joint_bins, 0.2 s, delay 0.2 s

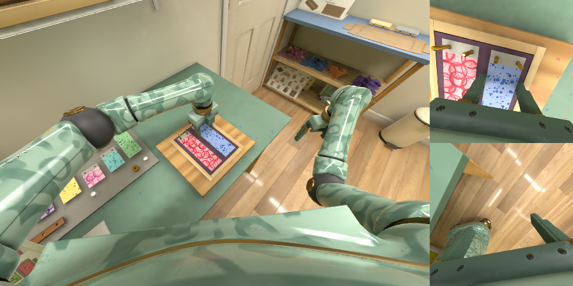R joints 29 14 26 92 113 159 83, 439 -457 15, 0 0 -100, 0 -100 0, 110. L joints 76 6 -83 73 102 -107 140, 503 -4 47, 0 0 -100, 64 -77 -1, 57. Torso joints 313. Base. Camera 143 -8 533, 51 -6 -86, -11 -99 0

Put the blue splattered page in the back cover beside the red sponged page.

128 128 128 128 128 128 128 255 128 128 128 128 128 128 128 167 128 128 128 128
